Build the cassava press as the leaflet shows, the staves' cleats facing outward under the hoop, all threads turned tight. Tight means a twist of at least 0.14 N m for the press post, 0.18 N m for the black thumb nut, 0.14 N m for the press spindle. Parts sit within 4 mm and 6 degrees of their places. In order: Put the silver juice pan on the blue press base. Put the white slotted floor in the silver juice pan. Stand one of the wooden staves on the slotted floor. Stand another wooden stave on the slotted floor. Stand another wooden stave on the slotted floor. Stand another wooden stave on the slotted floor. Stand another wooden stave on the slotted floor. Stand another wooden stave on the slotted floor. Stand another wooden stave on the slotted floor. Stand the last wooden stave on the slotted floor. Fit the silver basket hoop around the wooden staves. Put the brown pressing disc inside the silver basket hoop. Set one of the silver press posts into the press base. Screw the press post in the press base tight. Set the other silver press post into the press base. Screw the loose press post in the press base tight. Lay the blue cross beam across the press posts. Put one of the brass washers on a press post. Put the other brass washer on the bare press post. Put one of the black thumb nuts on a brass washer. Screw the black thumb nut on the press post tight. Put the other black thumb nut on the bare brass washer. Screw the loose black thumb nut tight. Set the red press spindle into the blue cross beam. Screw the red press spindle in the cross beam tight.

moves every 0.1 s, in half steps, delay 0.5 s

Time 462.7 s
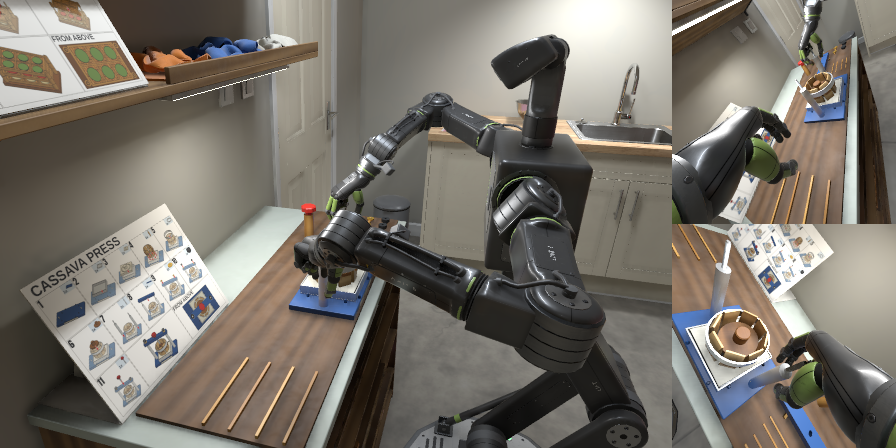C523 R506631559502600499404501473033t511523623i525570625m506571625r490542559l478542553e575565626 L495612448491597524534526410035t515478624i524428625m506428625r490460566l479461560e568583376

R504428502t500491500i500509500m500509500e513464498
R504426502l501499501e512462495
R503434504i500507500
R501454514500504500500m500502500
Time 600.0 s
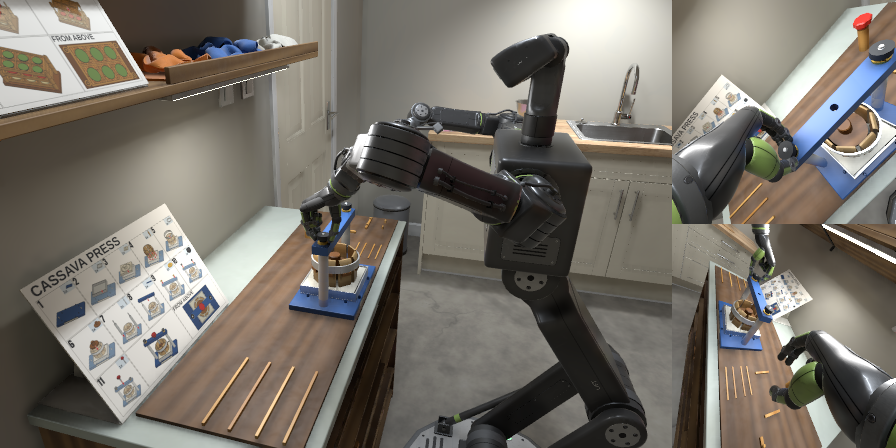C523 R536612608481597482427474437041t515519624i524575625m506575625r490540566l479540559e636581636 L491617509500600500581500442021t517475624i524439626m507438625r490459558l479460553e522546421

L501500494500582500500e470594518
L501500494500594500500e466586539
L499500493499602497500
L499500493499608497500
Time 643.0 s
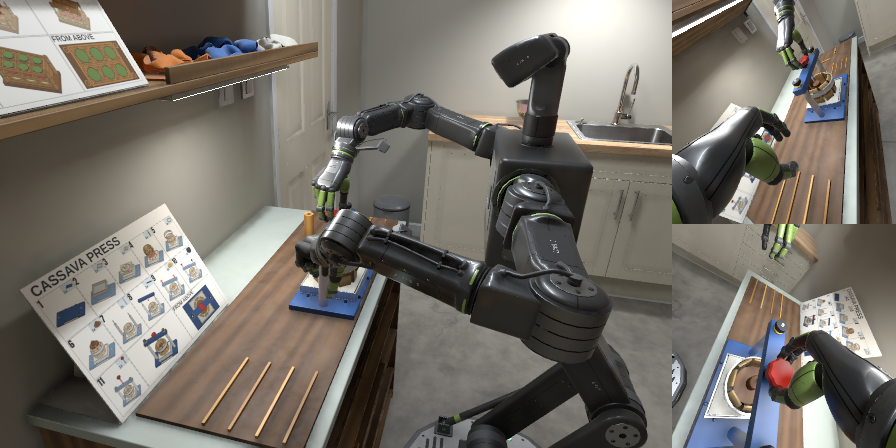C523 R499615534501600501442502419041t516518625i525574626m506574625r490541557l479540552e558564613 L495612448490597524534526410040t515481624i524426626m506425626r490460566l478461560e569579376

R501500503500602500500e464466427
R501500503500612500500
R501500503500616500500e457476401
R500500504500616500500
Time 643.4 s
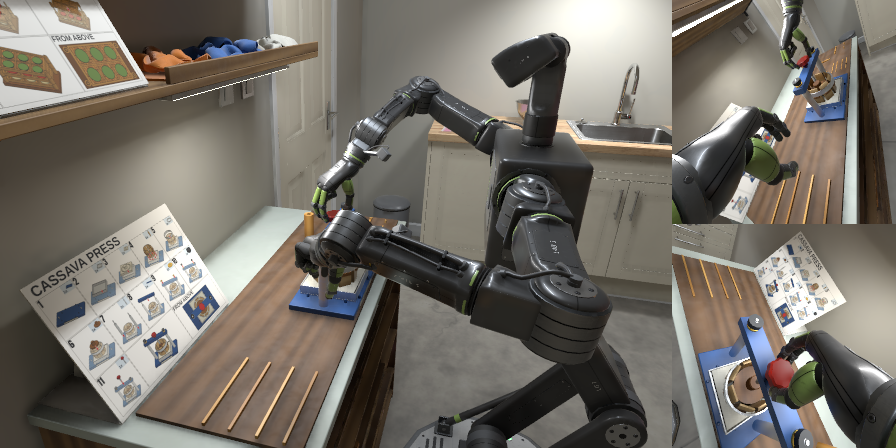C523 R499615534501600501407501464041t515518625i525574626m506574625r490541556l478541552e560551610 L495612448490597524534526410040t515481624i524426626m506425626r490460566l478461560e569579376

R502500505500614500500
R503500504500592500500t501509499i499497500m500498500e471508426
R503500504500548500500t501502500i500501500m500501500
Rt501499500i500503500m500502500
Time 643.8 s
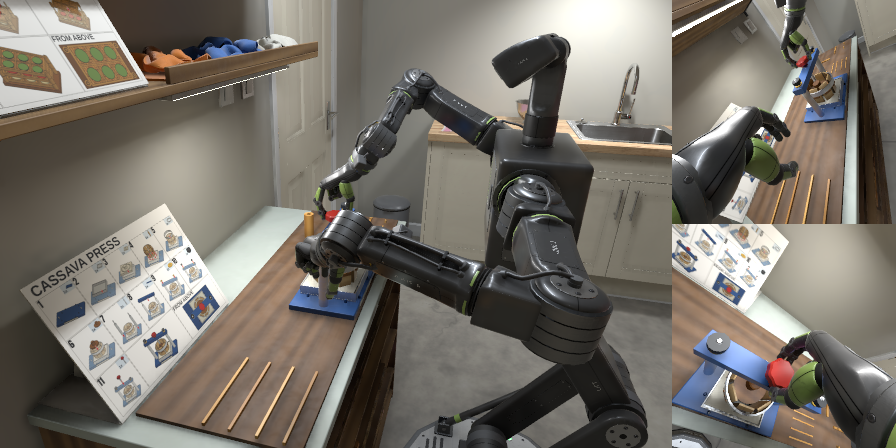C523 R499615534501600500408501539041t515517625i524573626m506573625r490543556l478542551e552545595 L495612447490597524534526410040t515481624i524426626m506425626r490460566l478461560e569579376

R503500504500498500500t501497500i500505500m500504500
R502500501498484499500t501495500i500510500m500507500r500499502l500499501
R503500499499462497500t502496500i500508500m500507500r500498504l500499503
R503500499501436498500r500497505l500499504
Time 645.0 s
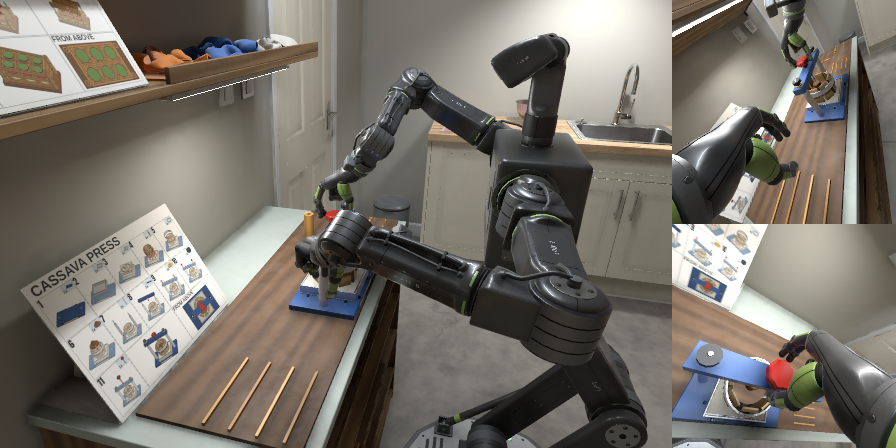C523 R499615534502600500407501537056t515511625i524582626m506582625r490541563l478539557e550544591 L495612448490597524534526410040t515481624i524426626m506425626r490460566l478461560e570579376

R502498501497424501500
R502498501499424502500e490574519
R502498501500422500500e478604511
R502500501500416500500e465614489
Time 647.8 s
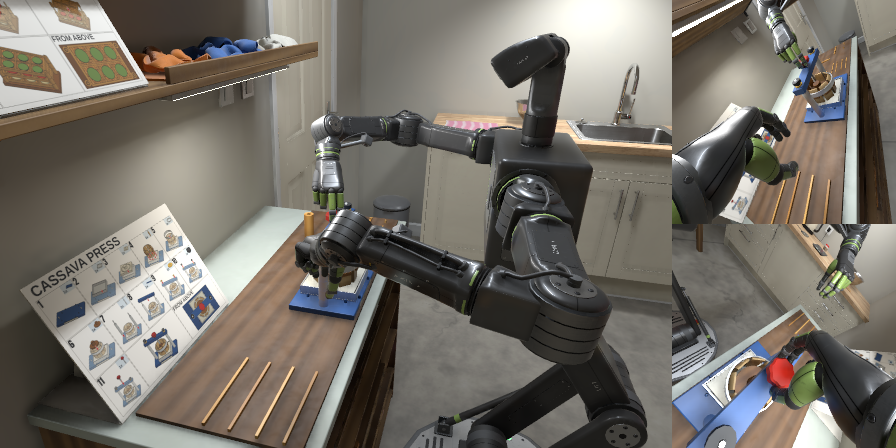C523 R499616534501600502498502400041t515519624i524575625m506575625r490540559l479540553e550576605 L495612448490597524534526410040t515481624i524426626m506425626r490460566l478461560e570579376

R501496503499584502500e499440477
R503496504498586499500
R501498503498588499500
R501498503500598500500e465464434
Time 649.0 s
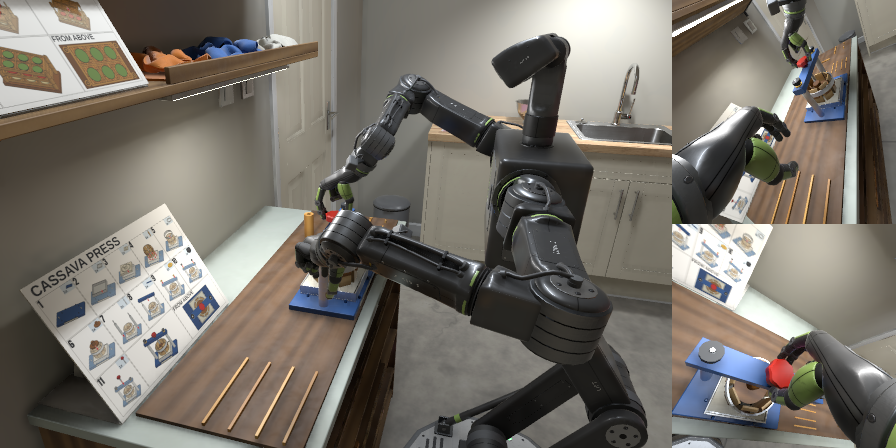C523 R499616534501600499415502552041t515516624i524573625m506573625r490542556l478542551e550548594 L495612447490597524534526410040t515481624i524426626m506425626r490460566l478461560e569579376

R502500501500488500500t502496500i500507500m500507500l500500501
R503500499499468497500t501496500i500507500m500508500r500499504l500499501e508492515
R503498499499444497500i500505500l501498505
R504498500500418500500t500501500i500503500r500499507l501498506
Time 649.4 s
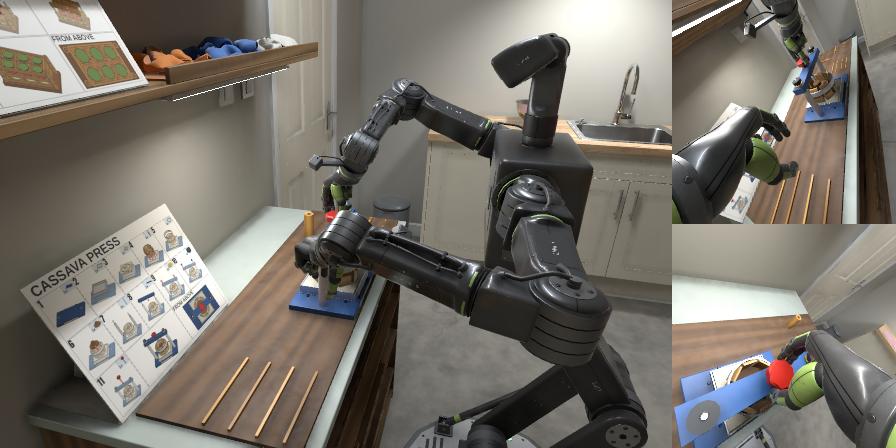C523 R499616534500600499459500591044t513514625i524573625m506573625r490542556l478542551e543549579 L495612448491597524534526410040t515481624i524426626m506425626r490460566l478461560e569579376

R504498502500398500500l500499504e534500581
R504498502498388499500r500500504l500500503
R504498500498388499500r500500502e545522591
R503498499499392502500r500500502
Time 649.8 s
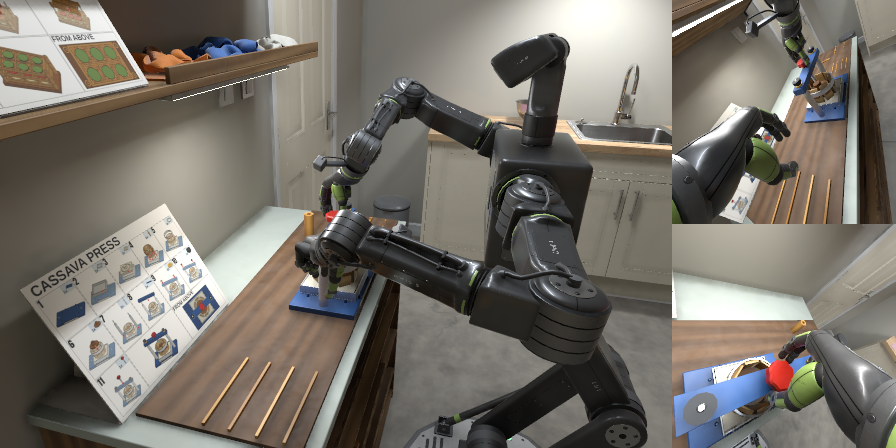C523 R499616534501600500445501583055t515510625i524580625m506580625r490541558l478541552e544549580 L495612448490597524534526410040t515481624i524426626m506425626r490460566l478461560e569579376

R503496499499398502500l500500501e538522561
R503496499497408501500
R502496501497418501500
R502498501497422501500l501499501
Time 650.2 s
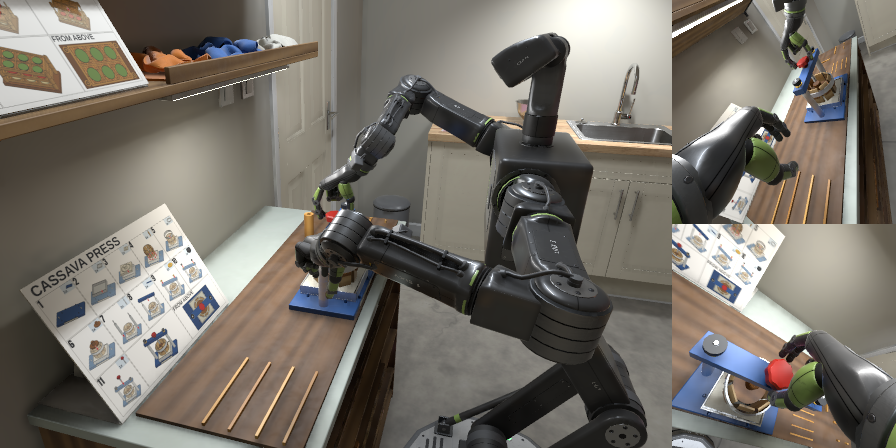C523 R499616534502600500403502523055t515511624i524581625m506582625r490540564l478540557e551549596 L495612448490597524534526410040t515481624i524426626m506425626r490460566l478461560e570579376

R500498500497422501500
R500498500500422500500e480582503
R502498501500420500500e468604488
R504502502500408500500e459600467
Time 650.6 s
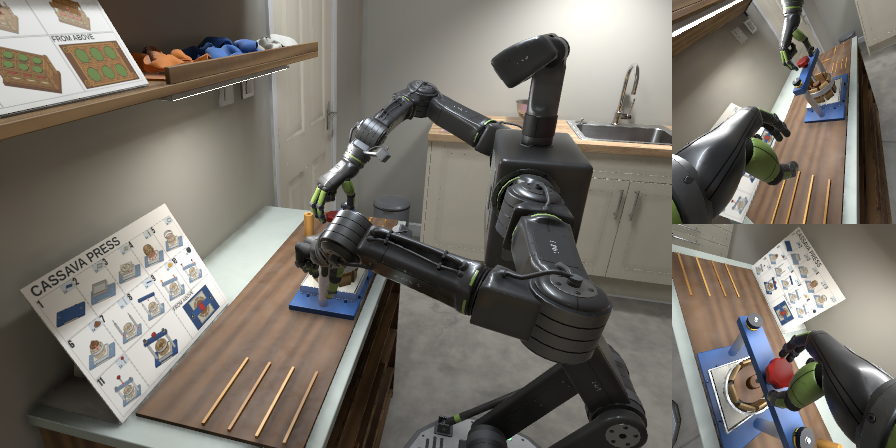C523 R499616534502600501416502446055t515512624i524581625m506582625r490540566l478540558e559556612 L495612448490597524534526410040t515481624i524426626m506425626r490460566l478461560e570579376

R504500502502394501500
R504498500502386501500
R504498500500386500500t500505500i500495500m500495500
R504500500500386500500
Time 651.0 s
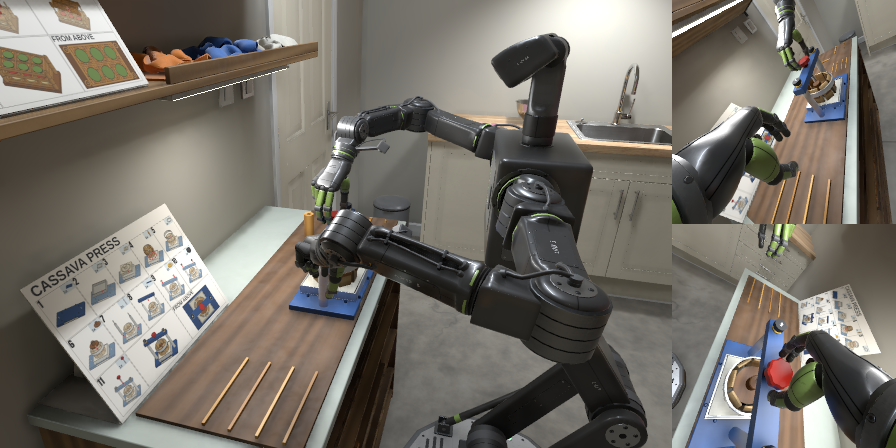C523 R499615534502600501452502412055t515512625i524581625m506582625r490540566l479539559e558566613 L495612448490597524534526410040t515481624i524426626m506425626r490460566l478461560e570579376

R504498502502394501500t500505500i500495500m500495500e455472402 Le496500500
R504496502502434501500t500504500i500495500m500495500
R503496504504476502500t500504500i500495500m500495500e492476476
Rt500499500i500499500m500498500
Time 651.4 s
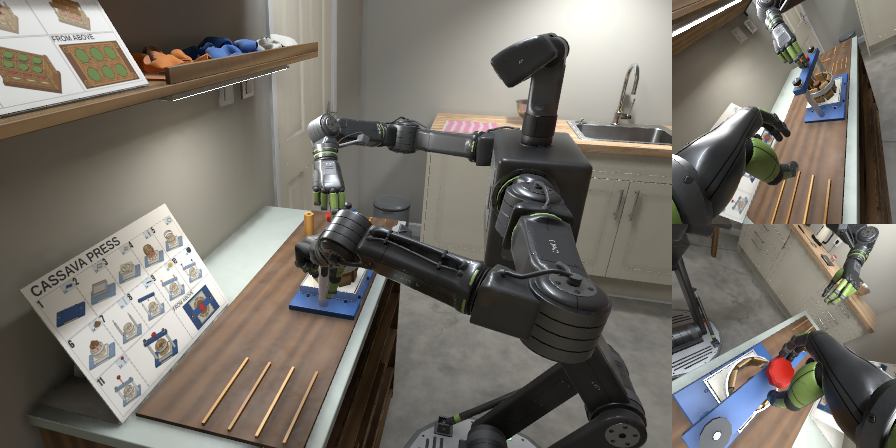C523 R499616534501600501527501404055t515512625i524581625m506582625r490540566l479539559e548581603 L495612448490597524534526410040t515481624i524426626m506425626r490460566l478461560e570579376

Rt500505499i499499500
Rt501511498i499496499m500496498r500500497l500500498
Rt501515497i499494499m500493498
R504498502500506500500t501513498i499493499r500500497l501500497
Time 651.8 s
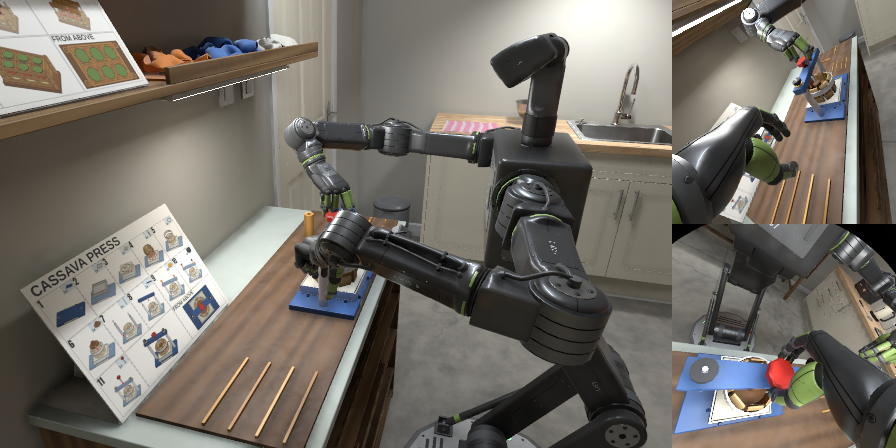C523 R499616533501600500577499436044t515517625i524575625m506575625r490540566l479539559e539578586 L495612447491597524534526410040t515481624i524426626m506425626r490460566l478461560e570579376

R504496502500528500500t501513498i499492499m500491498r500500497
R504496502500554500500l501501498
R502498501499582502500r500500497l500500498e535506575
R501498503499604502500t501514498m500492498r500500497l500500498
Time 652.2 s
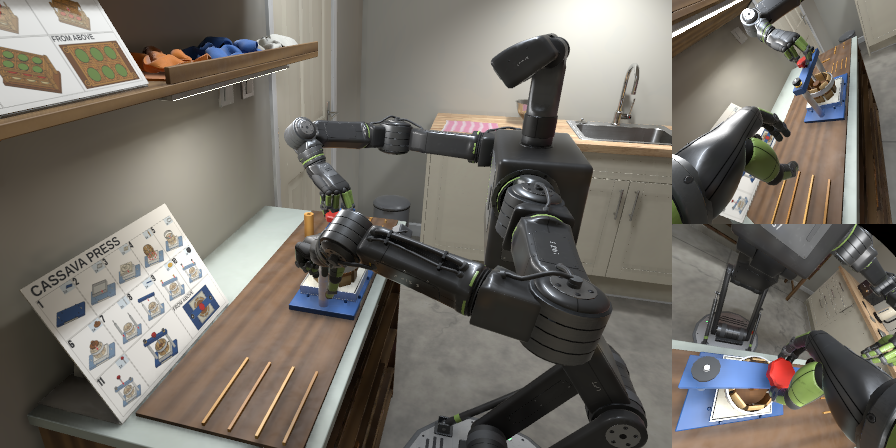C523 R499616534500600501578500437042t515518624i524575625m506576625r490540564l479539558e539576585 L495612448490597524534526410040t515481624i524426626m506425626r490460566l478461560e570580376

R501496503497612501500e554488587
R501496503497612501500r500501497l500501498
R501496503497606501500e551450558
R499496502497598501500e543412534
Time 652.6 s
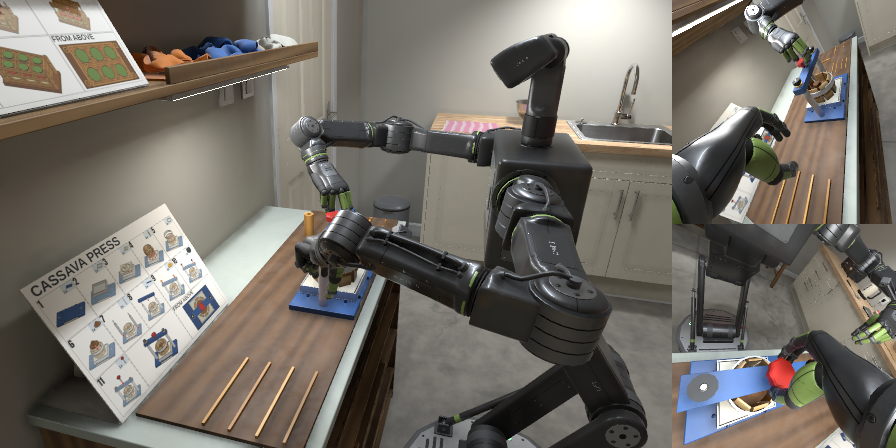C523 R499616534501600501557501418041t515518624i524574625m506575625r490540561l479540555e541577591 L495612448491597524534526410040t515481624i524426626m506425626r490460566l478461560e570580376

R499496502499590502500r500501499l500501499e535396511
R501496503499582502500
R501496503499576502500
R501496503497578501500r499501499l500501499
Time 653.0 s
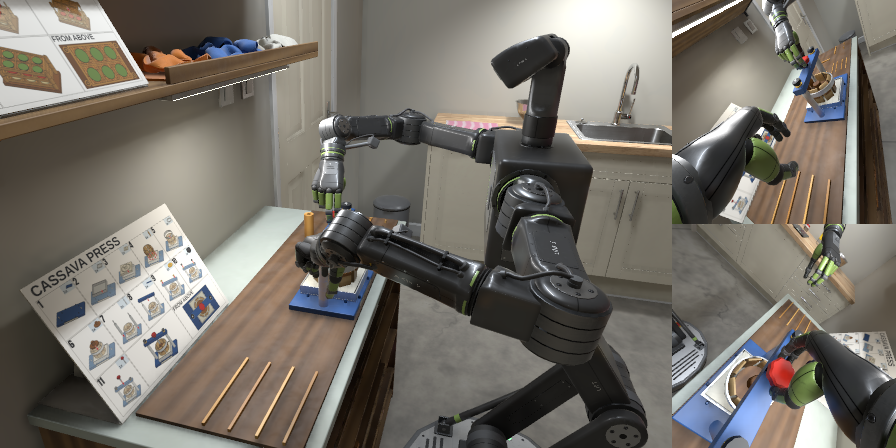C523 R499616534501600501480502402041t515519624i524575625m506575625r490541558l479540553e552575608 L495612448490597524534526410040t515481624i524426626m506425626r490460566l478461560e570580376

R501498503498584499500
R501498503500588500500
R501498503500598500500
R501498503500608500500
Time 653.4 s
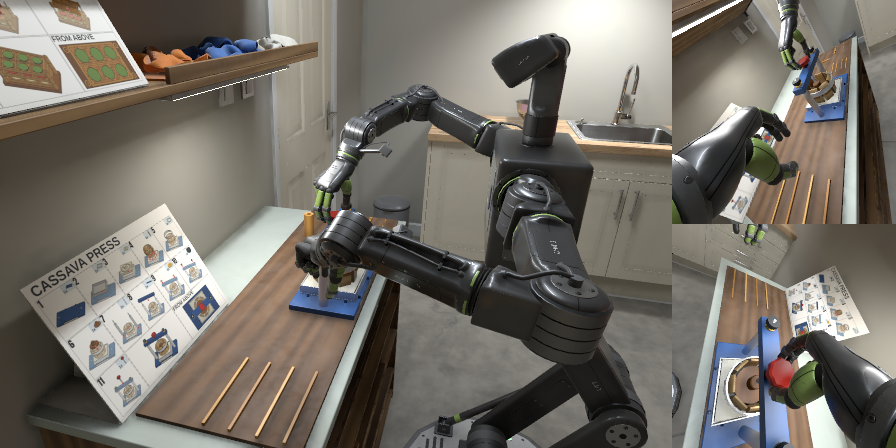C523 R499616534501600501421502438041t516518624i524574625m506574625r490542557l478541552e560554612 L495612447490597524534526410040t515481624i524426626m506425626r490460566l478461560e570579376

R500498504500614500500e457474405
R500498504500614500500
R502498505502614501500
R503498504502610501500t500513498i500496499m500496499r500501500e466504410
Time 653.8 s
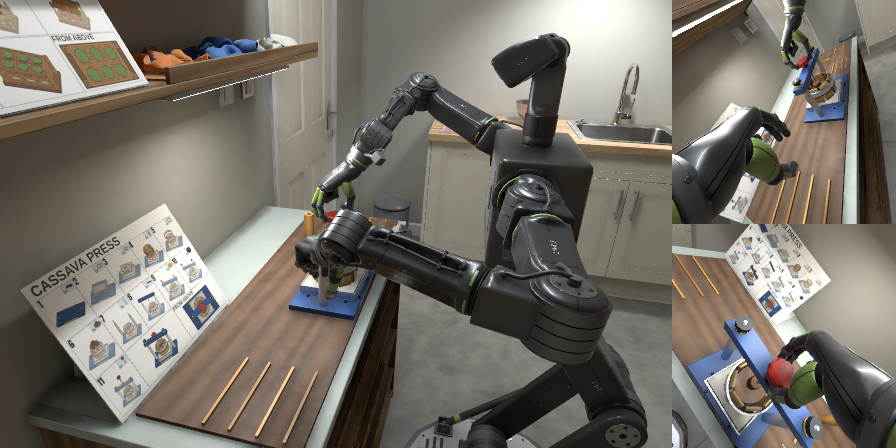C523 R499616534502600500401502489041t516518624i524574625m506574625r490542556l478542551e558548606 L495612448490597524534526410040t515481624i524426626m506425626r490460566l478461560e569579376

R503498504500572500500t500505500i500499500m500498500
Rt501499500i500501500m500501500r500499500
R504500505498502499500t502497500i500503500m500503500r500499500
R503500504498492499500t502496500i500506500m500505500
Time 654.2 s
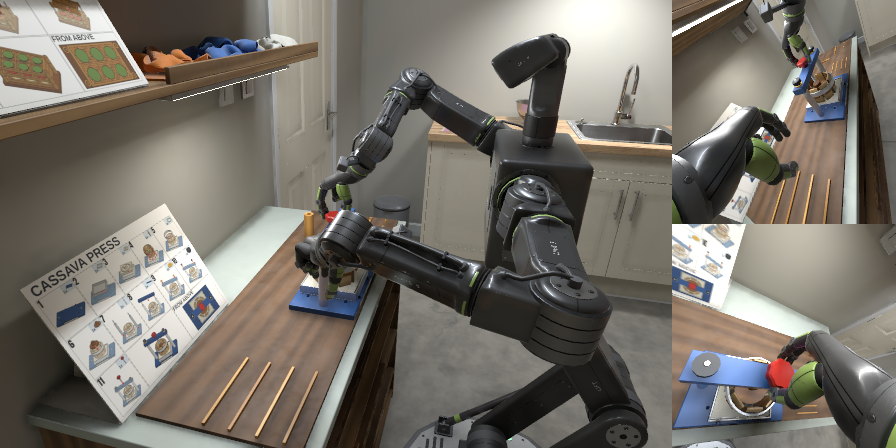C523 R499616534501600499425501566041t515517625i524573625m506573625r490542556l478542551e549544588 L495612447490597524534526410040t515481624i524426626m506425626r490460566l478461560e569580376

R502500501500474500500t501496500i500508500m500507500r500499502l500499501
R503498499501450498500t501497500r500499506l501498505
R503498499500422500500t500499500r500500505l500498504
R504498500500400500500t500501500r500499504l501499506e531498578
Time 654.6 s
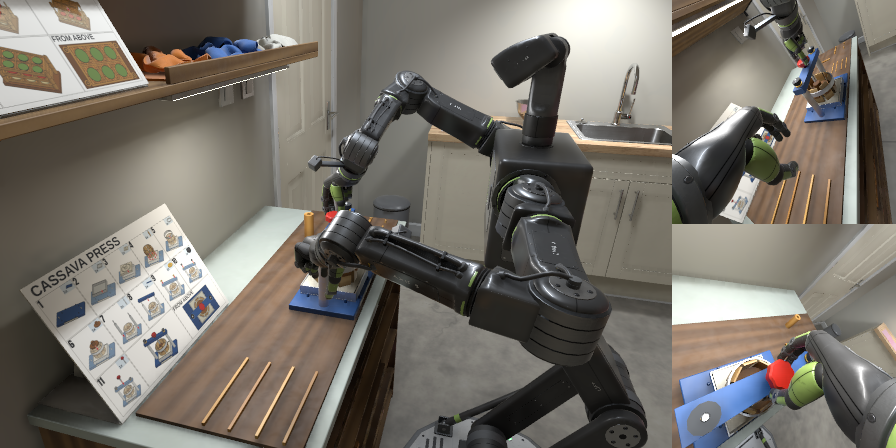C523 R499616534500600500459500591044t514514625i524573625m506574625r490542556l478542551e545544576 L495612448491597524534526410040t515481624i524426626m506425626r490460566l478461560e569579376

R506498501500388500500r500500502l501499504
R504498502500388500500r500500502l501499504e542518592
R502498501498394499500r500500502l500500502
R503498499498400499500r500500502l500500501e537524567
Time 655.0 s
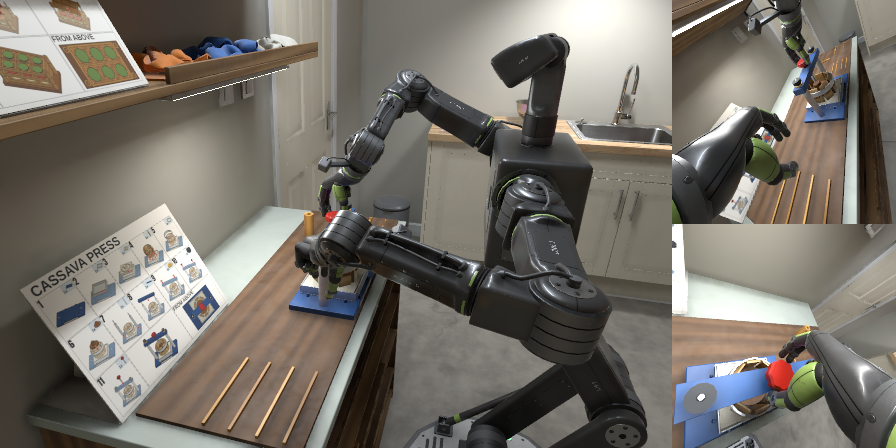C523 R499616534501600500436501577056t515510625i524581625m506581625r490541560l478540554e546544580 L495612448490597524534526410040t515481624i524426626m506425626r490460566l478461560e569579376

R503496499497408501500r500500502
R503494499498418504500r500500502e519526537
R502498501497424501500
R502498501498424499500e496562525
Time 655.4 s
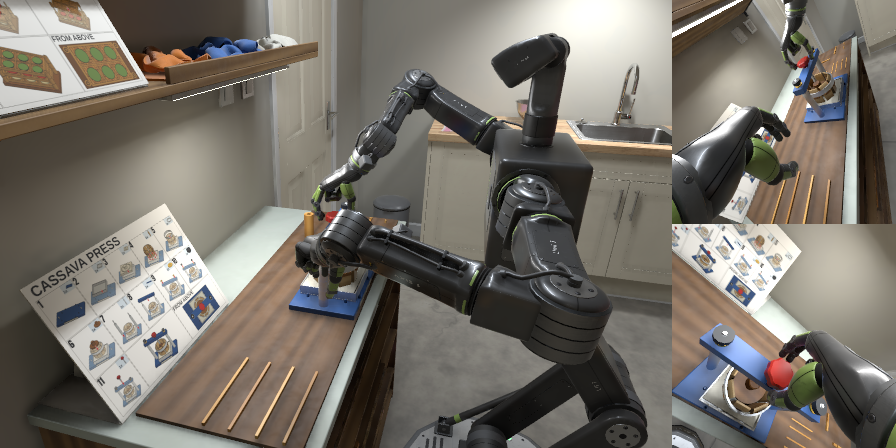C523 R499616534501600501400501508055t515511625i524582625m506581625r490541563l479539559e554546598 L495612448490597524534526410040t515481624i524426626m506425626r490460566l478461560e570579376

R502498501500422500500e482598518
R501498503499420502500e473616504
R503500504500410500500e462608478
R504500502500400500500
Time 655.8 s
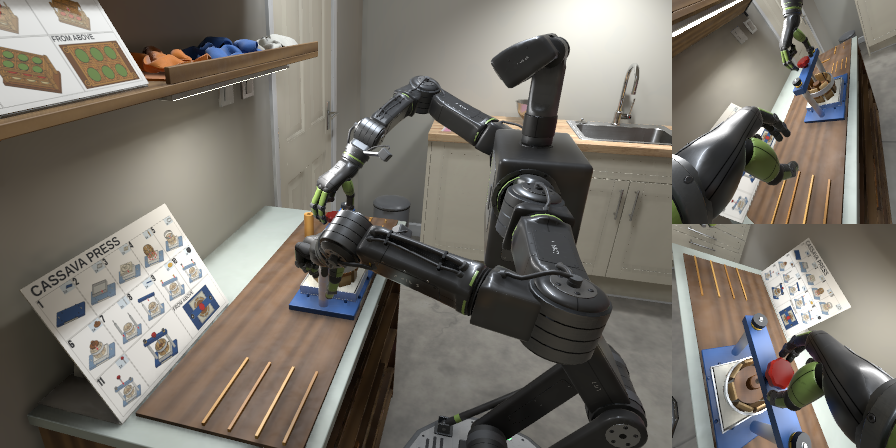C523 R499616534501600501421502439055t515511625i524582625m506581625r490540566l479539560e560553611 L495612448490597524534526410040t515481624i524426626m506425626r490460566l478461560e570579376

R504500500500392500500
R503498499502390501500i500499500m500499500
R503498499502388501500t500504500i500495500m500495500
R504498500502386501500e448484393 Le497498501
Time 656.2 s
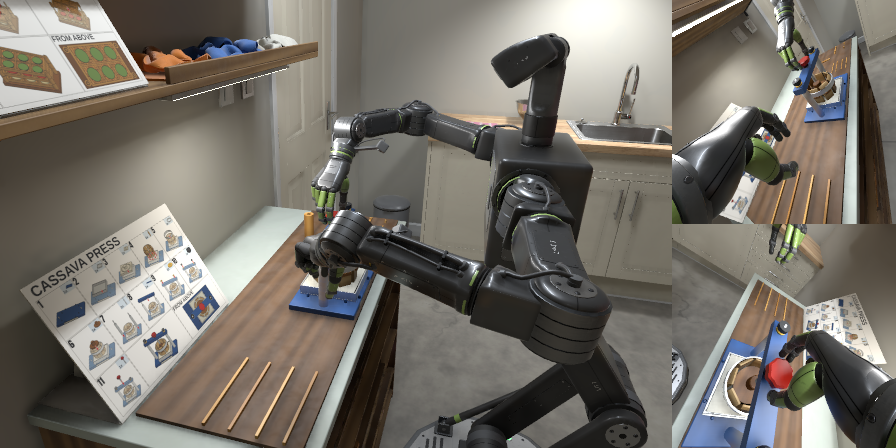C523 R499616534501600501461501408055t515511625i524582625m506581625r490540566l479539560e557569613 L495612448490597524534526410040t515481624i524426626m506425626r490460566l478461560e570579376

R504498500502414501500t500505500i500495500m500495500e468470420
R504496502t500505500i500495500m500495500
Ri500495500m500495500
R503498506502500501500t499499500i500495500m500495500
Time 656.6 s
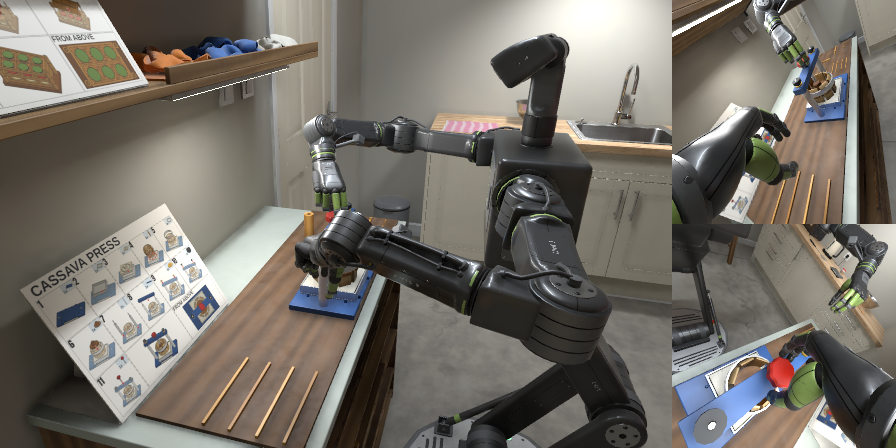C523 R499616534501600500539500408055t515512625i524581625m506581625r490540566l479539560e547580601 L495612448490597524534526410040t515481624i524426626m506425626r490460566l478461560e570580376

Rt500505499i500499500m500498499
Rt501511498i499497499m500496498r500500497l500500498
Rt502516497i499495499m500493498l501500497
R501498503502516501500i499493499m500492498r500500497
